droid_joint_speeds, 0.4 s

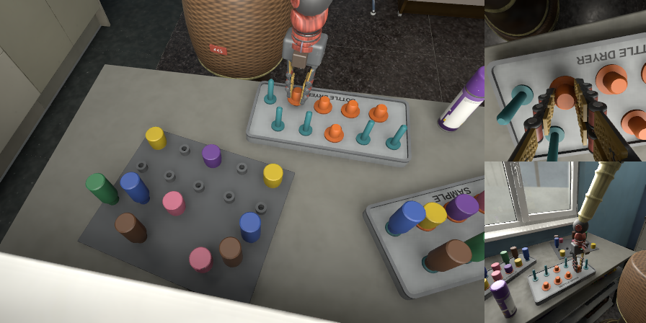R joints -45 8 45 105 0 21 43, 336 303 68, 0 0 -100, -1 100 0, 27. Torso joints 337. Base. Camera 932 406 711, -46 -22 -86, -37 93 -4

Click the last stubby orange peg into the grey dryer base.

[0.00, 0.03, 0.01, -0.02, 0.00, -0.02, 0.00, 0.84, 0.000, 0.000, 0.000, 0.000]
